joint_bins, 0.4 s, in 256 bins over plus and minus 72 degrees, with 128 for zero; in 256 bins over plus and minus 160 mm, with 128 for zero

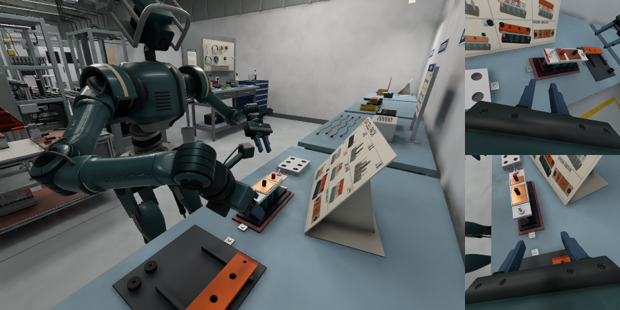R joints 54 49 -41 76 -81 83 -63, 551 -267 128, 14 65 -75, 98 -20 1, 72. L joints 22 48 -30 126 54 -57 -163, 460 126 123, 55 -59 -59, -61 -77 19, 28. Torso joints 424. Base. Camera 714 -645 428, -42 82 -38, 89 46 1

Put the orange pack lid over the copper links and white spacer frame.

138 129 128 93 129 144 97 166 128 128 128 128 128 128 128 64 128 128 128 128
